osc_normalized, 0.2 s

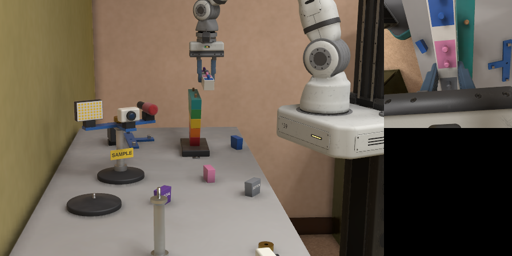R 283 -342 243, 0 0 -100, 92 -38 0, 31. Base. Camera 1187 1431 533, -42 -88 -22, -90 43 0

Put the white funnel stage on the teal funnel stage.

[0.029, 0.000, -0.005, 0.000, 0.000, 0.000, 1.00, 0.000, 0.000, 0.000]
